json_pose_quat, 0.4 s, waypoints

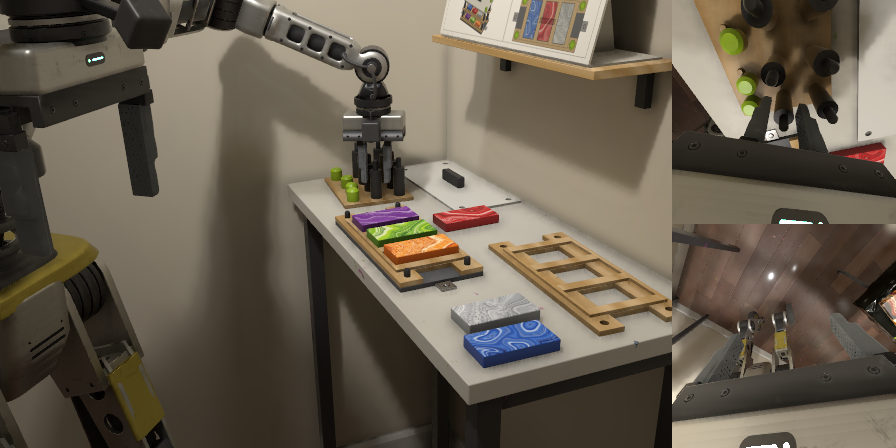R 348 -205 295, 0 0 -100, 0 -100 0, 110. L 279 621 51, 0 0 -100, 98 18 0, 32. Base. Camera 701 -591 465, -36 86 -37, 93 37 -5
{"right": {"position": [0.348, -0.205, 0.295], "rotation": [0.001, -1.000, 0.000, 0.000], "gripper": 0.110}, "left": {"position": [0.279, 0.621, 0.051], "rotation": [0.000, 0.642, 0.767, 0.001], "gripper": 0.032}, "base": [0.000, 0.000, 0.000]}

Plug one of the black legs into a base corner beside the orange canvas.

{"left": {"position": [0.279, 0.621, 0.049]}}
